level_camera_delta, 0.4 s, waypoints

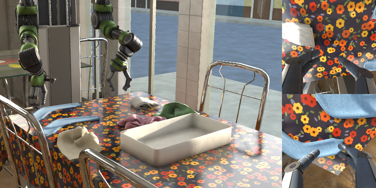R -453 544 1809, 1 100 -3, -22 -3 -98, 47, tips 0 -33 146, 12 31 147, -12 31 147. L -102 513 2002, 0 100 0, -94 1 -34, 45, tips 0 31 145, 12 -31 147, -12 -31 147. Base. Camera 1391, 0 26 97, 100 -2 0

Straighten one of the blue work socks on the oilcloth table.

R492509498502497500500t500500500i500500500m500500500 L337519496499486501501t500500500i500500500m500500500 B500500500
